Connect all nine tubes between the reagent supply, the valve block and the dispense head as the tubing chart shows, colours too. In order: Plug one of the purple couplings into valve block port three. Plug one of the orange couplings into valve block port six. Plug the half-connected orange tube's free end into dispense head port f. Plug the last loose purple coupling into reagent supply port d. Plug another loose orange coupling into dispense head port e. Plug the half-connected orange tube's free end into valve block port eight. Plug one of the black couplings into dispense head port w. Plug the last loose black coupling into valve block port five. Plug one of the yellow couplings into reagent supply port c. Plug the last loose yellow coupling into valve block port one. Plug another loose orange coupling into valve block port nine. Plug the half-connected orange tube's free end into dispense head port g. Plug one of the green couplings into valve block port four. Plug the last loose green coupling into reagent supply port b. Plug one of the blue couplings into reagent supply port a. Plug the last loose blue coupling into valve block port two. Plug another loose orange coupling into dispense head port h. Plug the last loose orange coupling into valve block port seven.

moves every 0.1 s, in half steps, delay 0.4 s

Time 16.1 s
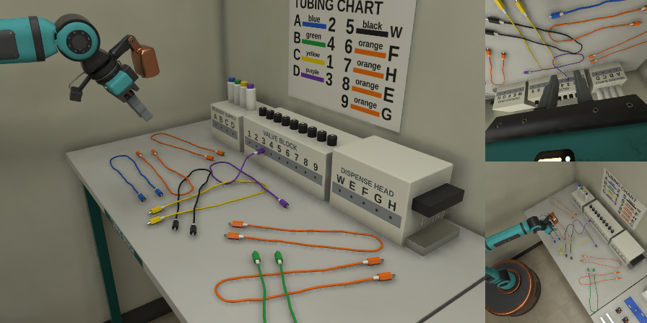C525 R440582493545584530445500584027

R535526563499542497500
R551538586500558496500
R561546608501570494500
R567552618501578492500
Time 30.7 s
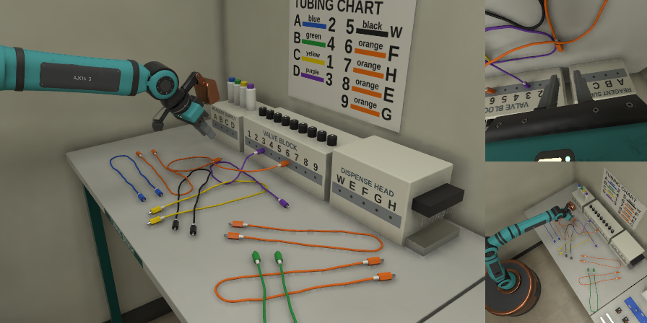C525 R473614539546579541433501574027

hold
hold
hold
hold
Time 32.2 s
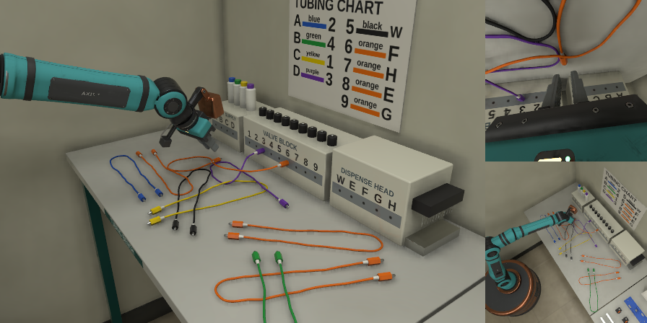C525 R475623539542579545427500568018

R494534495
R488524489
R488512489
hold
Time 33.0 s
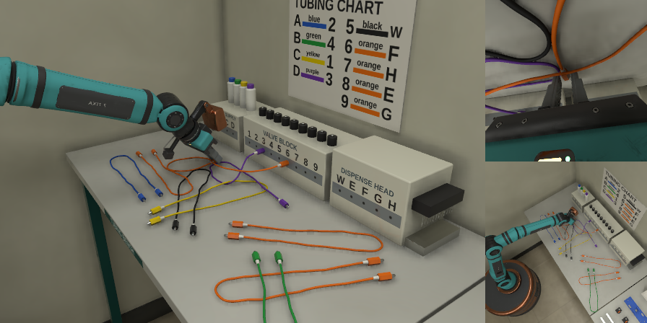C525 R477633541546578543432500574018

hold
R499500499
hold
hold
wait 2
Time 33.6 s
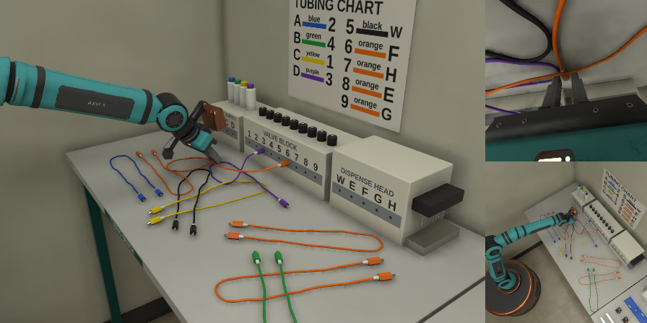C525 R477633541546578542432500574019

R497488500
R497468500
R497446500
R497432500
R497440500
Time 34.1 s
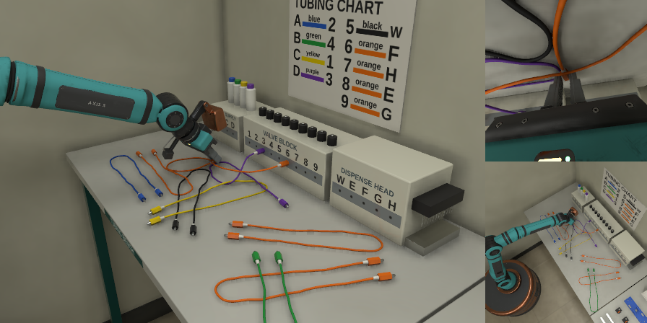C525 R477633541546578542432500574013

R499462499
hold
R499494499
hold
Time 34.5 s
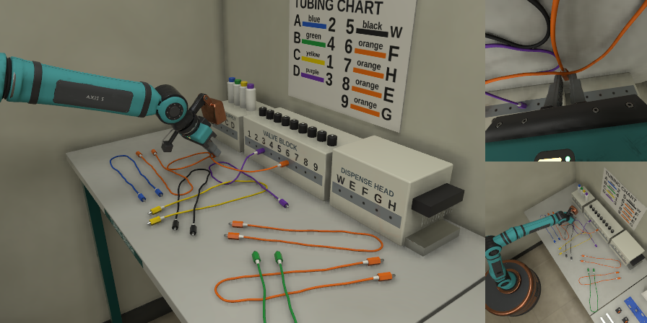C525 R477626541546578542432500573013

hold
R497478497
R498460490
R499442463500502500500
R500436429
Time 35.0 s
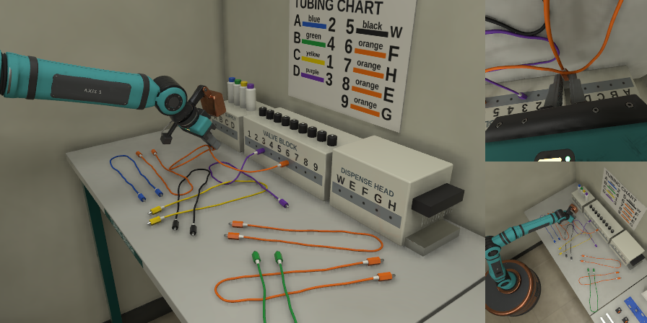C525 R477622541546578542432500574013

R501442392500504500500
R502454367500506500500
R513466352500508500500
R524474347
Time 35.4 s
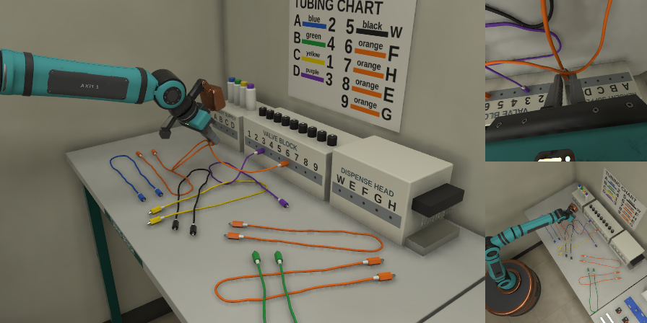C525 R477616538546578542433500574013

R539480348497508500500
R554484351497508500500
R564490355497508500500
R574492359500508500500
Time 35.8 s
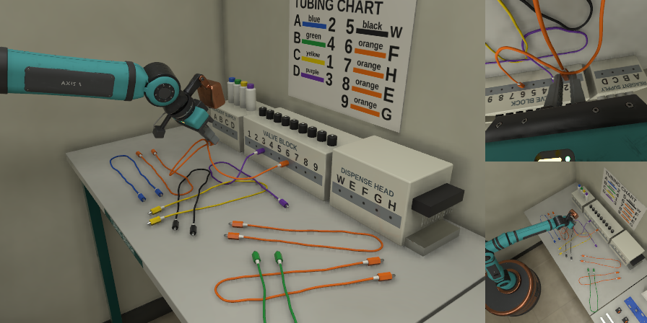C525 R478609516547578541435500576013

R581496365500508500500
R585498366500508500500
R592498371498508499500
R597498375
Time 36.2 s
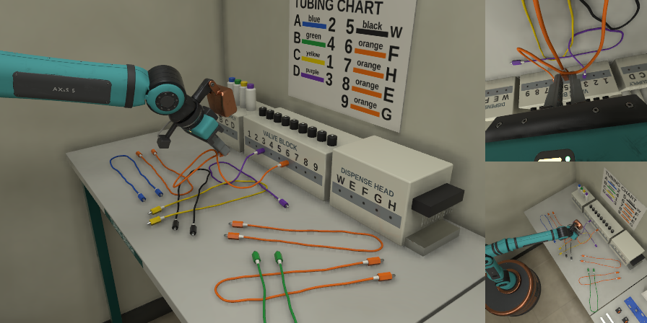C525 R487606491548579539438500578013

R606502384498506499500
R615506393498506499500
R624508407498506499500
R631512421500506500500
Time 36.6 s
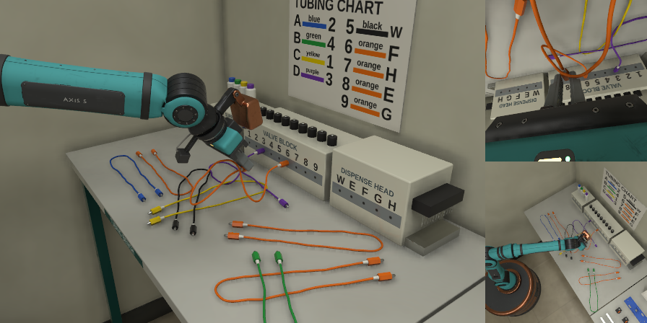C525 R502606469550579537441499581013

R636516436
R636524450500504500500
R624538473
R607550492
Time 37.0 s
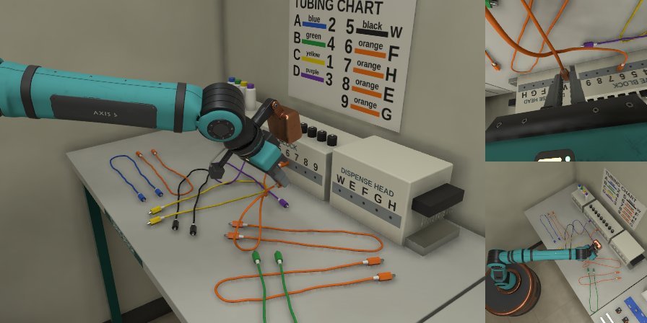C525 R519608453550579535443500582013

R578552509
R552544515
R524526514
hold
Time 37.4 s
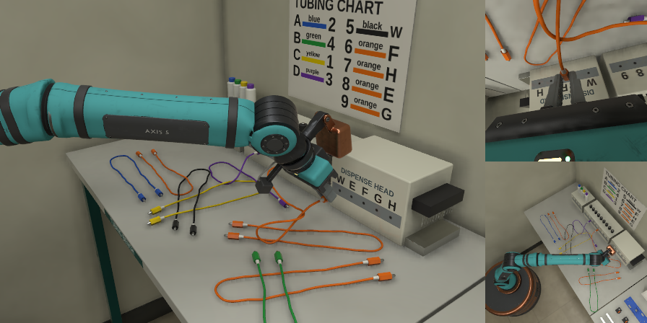C525 R544613444550579534445499584013

hold
R498498499
hold
hold
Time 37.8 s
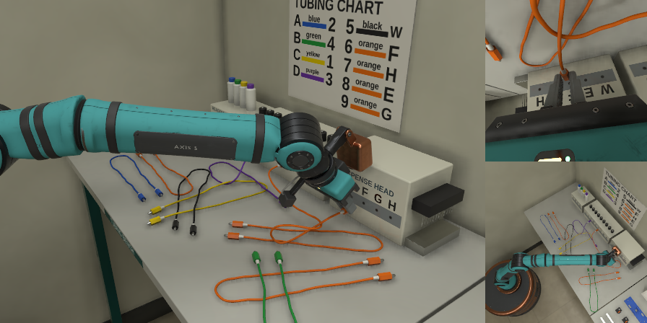C525 R553620446551579534445499584013

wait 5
R509496508498500499500
R522496514
R530498520
R530498520
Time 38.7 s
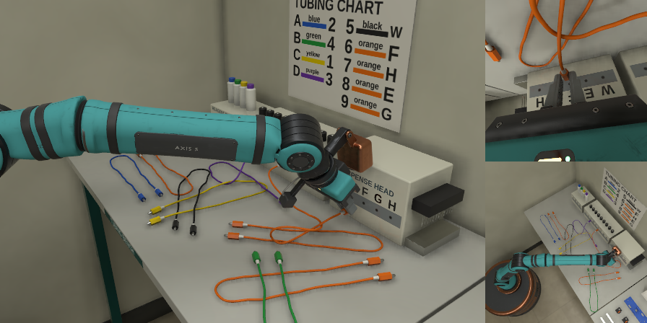C525 R553621446551579534445499584013

R526494519
R521494519
R520496518
R519496515
